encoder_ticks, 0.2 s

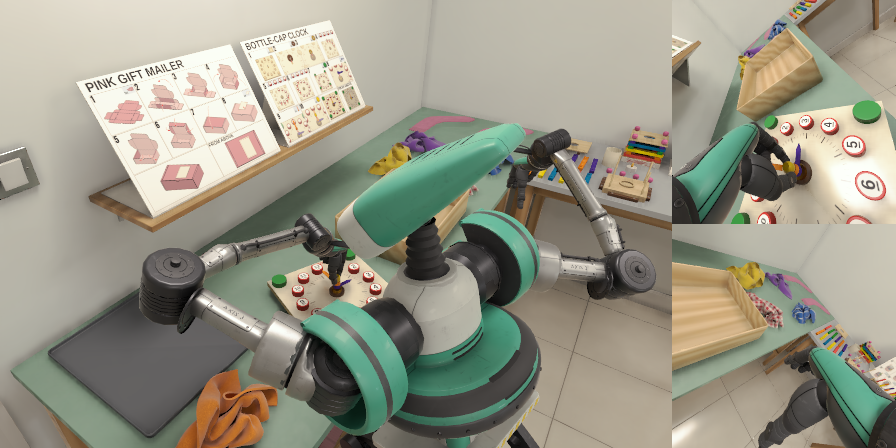R joints 125 139 -68 126 -102 95 -150, 223 -587 207, 1 2 -100, 65 -76 -1, 96, tips 15 -12 123, 21 106 124, 4 106 125, -13 107 122, -28 104 102. L joints 125 30 -104 122 83 -46 34, 406 -79 86, -1 1 -100, -42 91 1, 5, tips 16 -32 124, 16 -60 125, 7 -45 63, -10 -43 56, -22 -42 51. Torso joints 137. Base. Camera -239 528 824, 61 -57 -55, -68 -73 1
3473,3626,1270,3480,893,3127,336,96,15,-12,123,21,106,124,4,106,125,-13,107,122,-28,104,102,3472,2388,869,3437,2993,1525,2431,5,16,-32,124,16,-60,125,7,-45,63,-10,-43,56,-22,-42,51,137,0,0,2048

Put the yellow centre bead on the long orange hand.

3473,3626,1270,3480,893,3127,336,96,15,-12,123,21,106,124,4,106,125,-13,107,122,-28,104,102,3475,2388,873,3436,2999,1521,2429,0,16,-41,122,17,-52,123,6,-44,63,-11,-43,56,-22,-42,51,136,0,0,2048
